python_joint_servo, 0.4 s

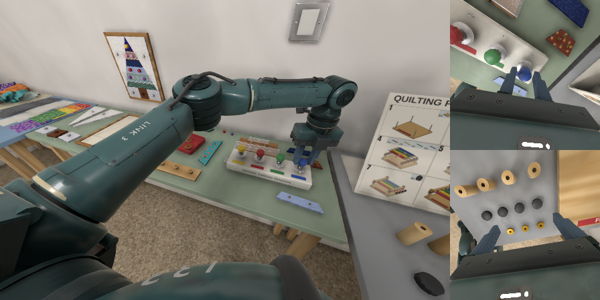R joints 25 114 -22 112 112 -86 11, 314 -475 142, 0 0 -100, 0 -100 0, 110. L joints 100 -6 -97 55 102 -89 80, 514 -79 83, 0 0 -100, 32 -95 0, 34. Torso joints 247. Base. Head 21 40. Camera 109 30 406, 72 27 -64, 35 -94 0
right.servo_j([0.432, 1.997, -0.380, 1.948, 1.960, -1.509, 0.195])
right.gripper.move(0.110)
left.servo_j([1.740, -0.112, -1.688, 0.967, 1.784, -1.555, 1.390])
left.gripper.move(0.034)
torso.move(0.247)
base.move(0.000, 0.000, 0.000)
head.move(0.359, 0.690)

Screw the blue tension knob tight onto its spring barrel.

right.servo_j([0.432, 1.998, -0.377, 1.946, 1.962, -1.512, 0.194])
left.servo_j([1.759, -0.115, -1.718, 0.966, 1.817, -1.540, 1.890])
left.gripper.move(0.016)
torso.move(0.246)
